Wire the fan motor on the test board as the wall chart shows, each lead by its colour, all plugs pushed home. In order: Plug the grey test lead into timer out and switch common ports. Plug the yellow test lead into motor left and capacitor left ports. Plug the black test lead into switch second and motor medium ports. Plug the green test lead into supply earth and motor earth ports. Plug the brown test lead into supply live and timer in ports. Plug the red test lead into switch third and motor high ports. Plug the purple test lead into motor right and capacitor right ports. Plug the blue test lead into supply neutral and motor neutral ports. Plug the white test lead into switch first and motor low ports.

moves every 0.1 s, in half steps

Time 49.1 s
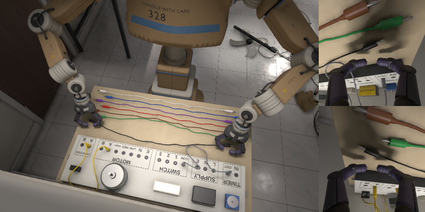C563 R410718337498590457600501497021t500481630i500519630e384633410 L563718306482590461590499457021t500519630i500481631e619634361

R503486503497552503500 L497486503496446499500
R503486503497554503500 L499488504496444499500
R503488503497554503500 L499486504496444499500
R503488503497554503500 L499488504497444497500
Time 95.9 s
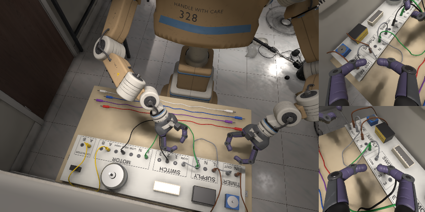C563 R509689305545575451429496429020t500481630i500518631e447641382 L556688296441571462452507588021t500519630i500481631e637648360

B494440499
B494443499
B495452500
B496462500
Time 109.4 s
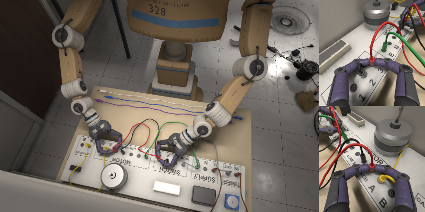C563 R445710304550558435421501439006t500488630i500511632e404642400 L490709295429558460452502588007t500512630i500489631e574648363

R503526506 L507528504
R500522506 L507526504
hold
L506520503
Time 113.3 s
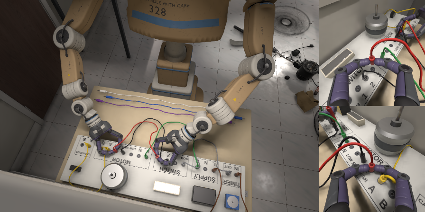C563 R445710304550558435421501439007t500487629i500511631e405643400 L488699295430559461452502588006t500512631i500489632e578643360

L480528498
L492538500
L501530501
L509512503
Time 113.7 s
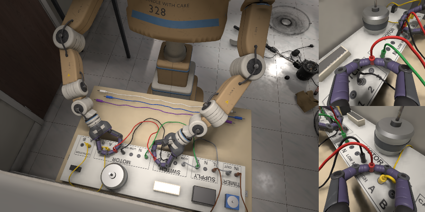C563 R445710304550557435421501439007t500487629i500511631e405643400 L487705294430560461452502588006t500512631i500489632e571645361

L521502506
L532498510
L530498509
L521498506
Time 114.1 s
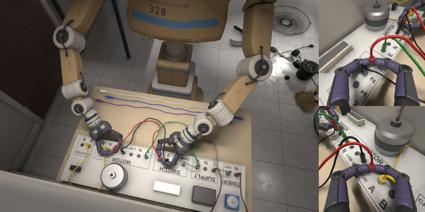C563 R445710304550557435421501439007t500487629i500511631e405643400 L492706296430560460452502588006t500512631i500489632e578646362

L510498504
L503496503t500487491i500520486
L496494499t500485490i500523483
L491494497t500483488i500525480
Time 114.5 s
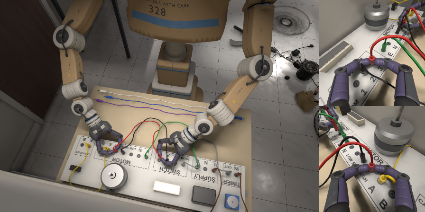C563 R445710304550557435421501439007t500487629i500511631e405643400 L492705296430560461452502588006t500512631i500489632e578646362

L492496500t500481487i500528478
L494498500t500482487i500527479
L497502500t500485490i500523484
L500504500t500489493i500518489
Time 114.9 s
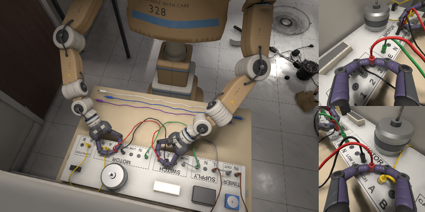C563 R445710304550557435421501439007t500487629i500511631e405643400 L491706295430560461452502588006t500512631i500489632e576646362

L501506501
L500506503
L500504503
hold
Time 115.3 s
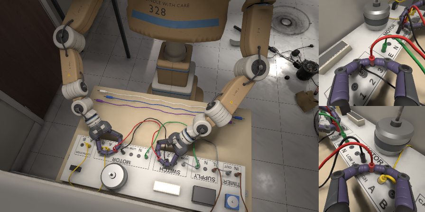C563 R445710304550557435421501439007t500487629i500511631e405643400 L491707295430560461452502588006t500512631i500489632e575647362

hold
L503506503t500486491i500522485
L503512503t500484489i500524482
L503516503t500482487i500527479
L503518503t500480485i500529476
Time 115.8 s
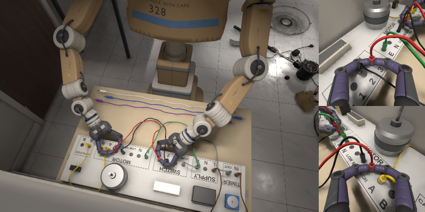C563 R445710304550557435421501439007t500487629i500511631e405643400 L491709295430560460452502588006t500512631i500489632e574647362

L504518504t500479484i500531473
L506522505
L507528504
L504524504
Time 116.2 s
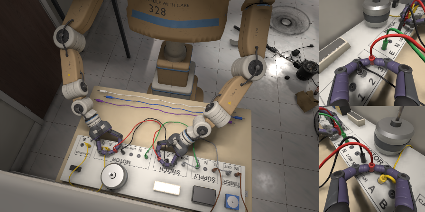C563 R445710304550557435421501439007t500487629i500511631e405643400 L491710295430559460452502588006t500512631i500489632e573648363

hold
L507524504
hold
hold
R502506504i500470477 L503510503t500483489i500525482
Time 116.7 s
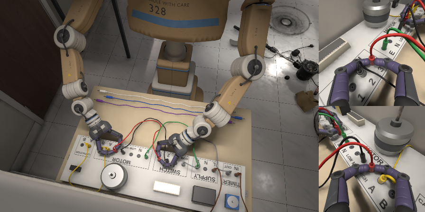C563 R445710304550557435421501439007t500487629i500511631e405643399 L491710295430559460452502588007t500512631i500489632e573648363

R502494504t500514491i500477484 L500500503t500494497i500510495
R500492503503498500500t500503497i500493494 L500496503501502499500t500501500i500499500
R501490501500494500500t500494500i500506499 L500494503500504500500t500503500i500497500
R502480504500486500500t500493501i500508500 L502484504500514500500t500505500i500495500
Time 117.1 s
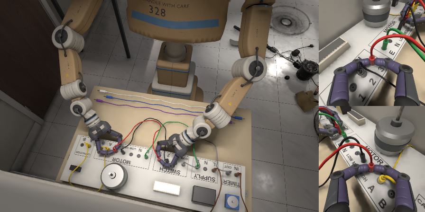C563 R445710304551559437422501438008t500486629i500511630e405642399 L491710295430560462454502589009t500514631i500488632e574647363

R500468506500478500500t500493501i500510501 L503470506500524500500t500509500i500490499
R499458510500470500500t500497501i500506501 L506456508500532500500t500506499i500493499
R498446511500464500500i500502500 L512444511500534500500t500502499i500496499
R494432516500466500500t500501500 L517430513500532500500t500498500e491440475
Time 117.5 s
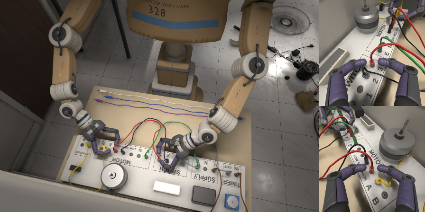C563 R444702305563559449437501423023t500480631i500520631e407635394 L491702296424560478473502596024t500521630i500480631e571639358

R490420523501472501500i500499500 L525422517501528499500t500498500i500501500e508440474
R479422543508480518500 L545424531501524482500e543436477
R473436562514486535500 L568434547499518463500e564436481
R468452579517488543500 L586450558497514453500
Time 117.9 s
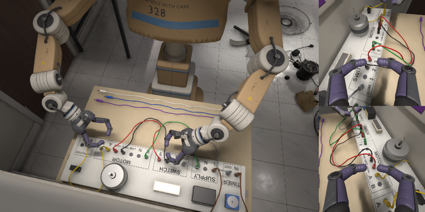C563 R439687313562569462450498414021t500481630i500519631e398620395 L500688301429570490491505599021t500519630i500481631e582626354

R464466589519488547500e468418520 L596466562495514449500
R462482593520488549500 L600482563495514449500
R464494592520488549500 L599494561495514449500
R467506592519488547500 L597504560495514449500e513452498
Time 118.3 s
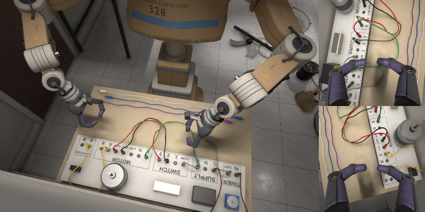C563 R431683332536590476459493409021t500481630i500519631e391606401 L521684314458590492503511599021t500519630i500481631e593616353

R467512592519488547500 L597510560495514449500e507438498
R468520590520488549500e508482491 L597516560495514449500e494432500
R471528590520488549500e525484479 L596524559495512449500e482434499
R474536587520488549500e536482468 L594532560497512448500e462444500
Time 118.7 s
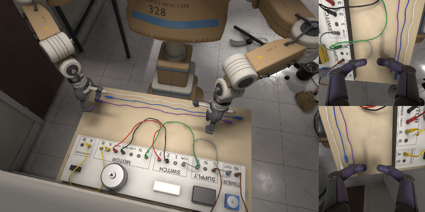C563 R423688352504599491470492405021t500481630i500519631e392601401 L542688327493599490517511598021t500519630i500481631e594602353

R473544582519490547500e547488459 L591540557497512448500e453468498
R476554576517490549500 L587552553495512449500e443502494
R480562569517488549500e574530441 L580562549494514451500e430522493
R486570553516490545500e594542437 L561570540495512452500e406544495
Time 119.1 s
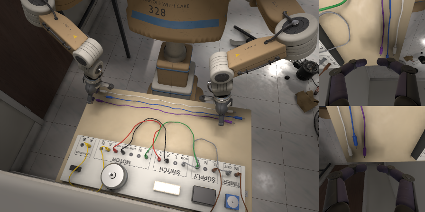C563 R416700368470595502480496402021t500481630i500519631e403602391 L562700338528595486529506595021t500519630i500481631e583601352

R493572534514490541500 L541576530496510458500
R496550519510494528500 L522556518496508472500
R500528511505496515500 L510532512498506485500
R502510507502498507500 L506512508498502493500
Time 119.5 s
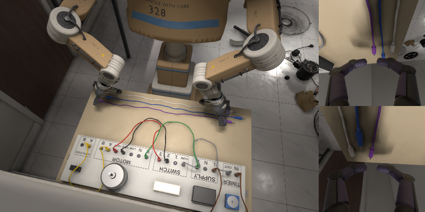C563 R414712373450586507485499401021t500481630i500519631e418612383 L568712342547586482536500593021t500519630i500481631e569612353

hold
L500498503
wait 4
R500498503
hold
R500498503
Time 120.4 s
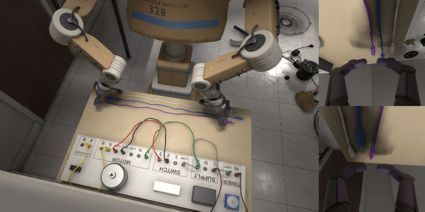C563 R414712373449586507485499401021t500481630i500519631e419613383 L568712342548586481536500593021t500519630i500481631e568613353

R500498503
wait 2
R500522503502500507500 L497522506500496500500e494530503
R500544503503500514500 L493544510500494497500e485552508
R504544501503498517500 L497546509498496493500e472552512
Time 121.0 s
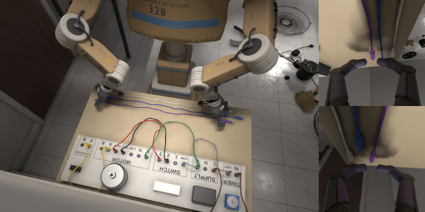C563 R414717373444583508485500401021t500481630i500519631e424618382 L568717343550585483533500594021t500519630i500481631e567618354

R504534501501498514500 L499534504494498492500e468540514
R502520504500500508500 L500522503e476528511
R500508503 L503508503499500499500
L511500500
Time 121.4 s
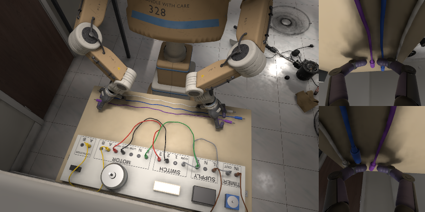C563 R414723373439579509485500401021t500481630i500519631e431625382 L568723343553583482532500595021t500519630i500481631e562624355

L517500497
R500500503 L518502495
R500502503 L515504498
L508502500
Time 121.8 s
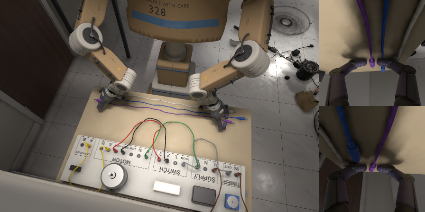C563 R414723373439579509485500401021t500481630i500519631e431625382 L571723342553583482532500595020t500519629i500482630e565624355

hold
Lt500501501
hold
hold
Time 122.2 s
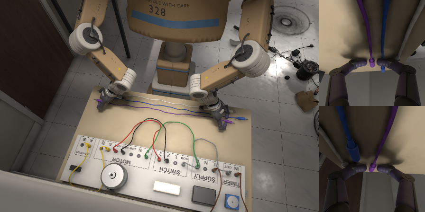C563 R414723373439579509485500401021t500481630i500519631e431625382 L571724342553583482532500595020t500519629i500482630e565624355

hold
Rt500504500i500495500 Lt500496501i500504501
hold
Rt500504500i500495500 Li500505501
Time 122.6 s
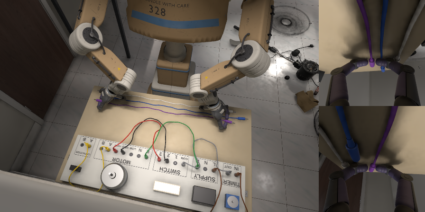C563 R414723373439579509485500401014t500484630i500515630e431626382 L571723342553583482532500595014t500516630i500485630e565624355

Rt500503500i500495500 Lt500497500i500505500
Rt500503500i500495500 Lt500497500i500505500
Ri500495500 Li500505500
Rt500502498i500495497 Lt500498499i500505498
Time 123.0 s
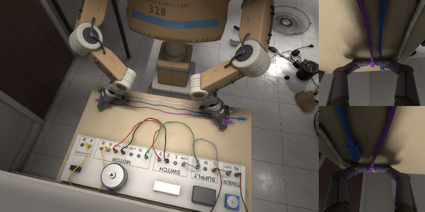C563 R414723373439579509485500401009t500486630i500512631e431625382 L571723342553583482532500595009t500514630i500488631e565624355

Rt500509493i500484489 Lt500490494i500517490
Rt500516488i500475480 Lt500483489i500526481
Rt500513492i500480486 Lt500481487i500527478
Rt500511494i500483490 Li500528478
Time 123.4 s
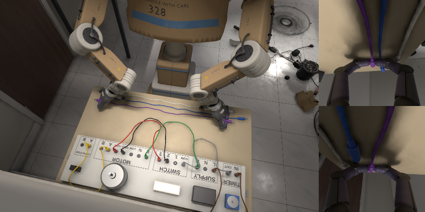C563 R414723373439579509485500401007t500487629i500511629e431626382 L571724342553583482532500595007t500513629i500490630e565624355

Rt500508496i500487493
Lt500481487
Rt500509495i500485492
Rt500511494i500483490
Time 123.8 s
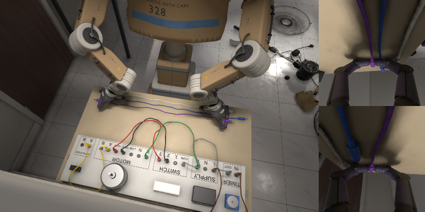C563 R414723373439579509485500401007t500487629i500511630e431626382 L571723342553583482532500595007t500513629i500490630e565624355

Rt500513492i500480487
R503476500497500492500t500515491i500477485 L496476502503502508500
R507432498493498478500t500516489i500475482 L489432500507504522500
R511410494493490466500t500515490i500477484 L483410501510512534500
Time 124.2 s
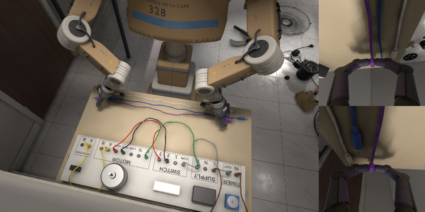C563 R415715372448585506487499401007t500487630i500510630e424618382 L569715342543589483535501594007t500513629i500489631e572617353

R512424492496478461500t500516488i500475481 L477422501516526539500
R514434491494474456500t500518487i500473479 L472434498516530542500e609428506
R518434487486478454500 L465436497510526548500e614440518
R521430484477492454500t500520486i500472478 L460432496505512551500
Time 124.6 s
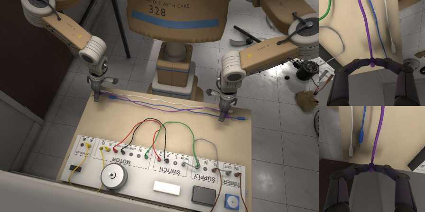C563 R419701369478597491502492400007t500487630i500510630e401601393 L562701341509598485551508586007t500513629i500489631e595601354

R522430482476510456500 L456432495502494551500
R523432481474522457500 L453434495502480551500
R525436479474528457500 L453436495502474551500
R528438479476532456500 L450438495505470551500
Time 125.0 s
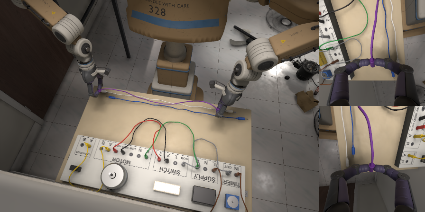C563 R425687364506596474480476405007t500487630i500511631e384597411 L551687340475596484531523592007t500513630i500489631e615598361

R529440478479534456500 L447440495506470549500
R533444473480532457500 L440442494507470548500
R541444467480532457500 L429444491509470546500e517510511
R537452469483526462500 L432452488507476539500
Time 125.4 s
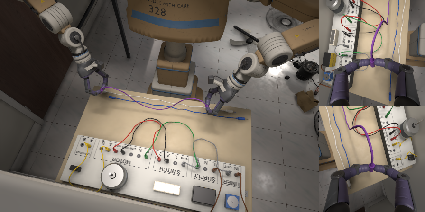C563 R434675357527586456450474418007t500487630i500511631e377599423 L536675337448583480501524597007t500513630i500489631e623600366

R527468476491516475500 L449468491504486525500
R526482483494508483500e497540497 L463482496503492517500
R525486485494506486500t500516488i500475481e497578497 L469486498502492515500t500482488i500528479e494506495
R518486487494508489500t500513491i500479486e501598496 L470484497501492514500t500485491i500523484e490506493
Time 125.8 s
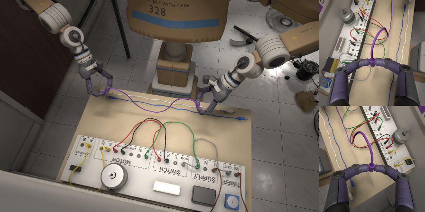C563 R439671353534580451441477423007t500487630i500511631e375608424 L528671335439576478491521597007t500513630i500489631e622601365

R515484487494508489500t500509494i500485491e511602491 L469484498502494513500t500489493i500518488e490514490
R516482485494508489500e522606485 L466484496502494513500t500491494i500516490e490530488
R523482478494510486500t500511493i500482489e541614473 L457484493502492515500e487562488
R530482471492512482500t500513491i500479486e560618465 L446482491505490518500e477590490
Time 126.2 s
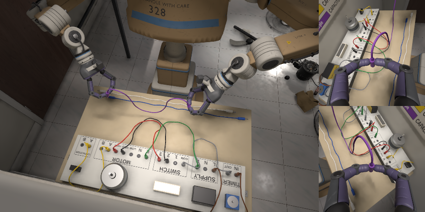C563 R443667348539574445434481428007t500487630i500511631e380631421 L518667334433570476483518597007t500513630i500489631e619608363

R534482466492514479500t500515490i500477484e560594471 L437480488505488521500e466596487
R540482460491514478500t500518487i500474480e556566472 L427478484505488524500e451588488
R553478448491516475500t500516489i500476483e562558465 L406474481507486525500t500489493i500518488e430578484
R564476442492518473500t500517487i500474480e575556458 L387474477508484529500t500487492i500520486
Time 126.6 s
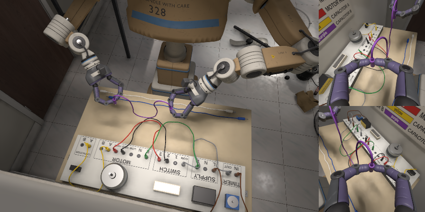C563 R453664338545564437424491436007t500487630i500511631e393648415 L499663329424559473472508596007t500513630i500489631e608627360

R567476439493516475500t500519486i500471477e564534461 L380476476508486527500t500485490i500523483
R557480447494514480500e533510473 L396478480505488521500t500483489i500525481e410542491
R534486472495508487500e512500487 L442486492t500482487i500528478e445534501
L485492502499498504500t500481486i500529476
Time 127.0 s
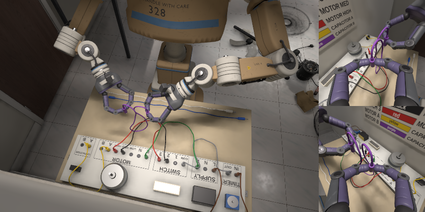C563 R463661329547556432418499443006t500487630i500511631e402651409 L482660325419551470465500594007t500513630i500489631e592635357

R506494503497500500500t500518487i500474480 Lt500483488i500527479
Rt500514490i500478485 Lt500486491i500523484
R501496501t500511493i500483489 Lt500490494i500518489
Rt500509494i500485491 Lt500491494i500516490
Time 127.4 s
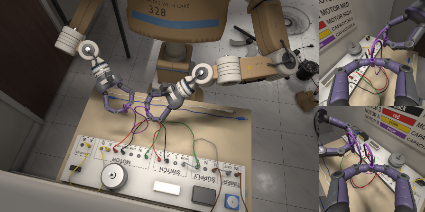C563 R463661329547556432418498443007t500487630i500511631e402652409 L482659325419550470465501594007t500513630i500489631e592635357

L501498501
R503494503t500510494
hold
hold
